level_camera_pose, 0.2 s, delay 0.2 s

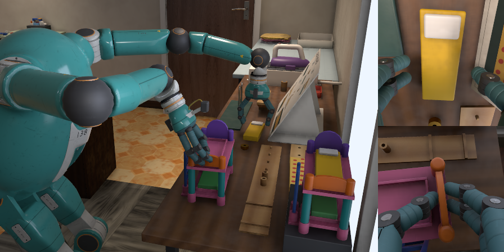R 40 464 939, 51 83 -22, -29 -7 -95, 5, tips 0 -10 145, 12 11 147, -12 12 146. L 245 546 1409, -1 100 -1, 94 1 -34, 74, tips 0 46 146, 12 -45 146, -12 -45 146. Base. Camera 599, 0 37 93, 100 1 0
R510616485551583478471493405005t500500500i500500500m500500500 L561637602499600499594501466074t500500500i500500500m500500500 B500500500

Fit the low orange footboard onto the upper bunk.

R510616485551583478471493405020t500492500i500507500m500507500 L561643602499600499594500466074
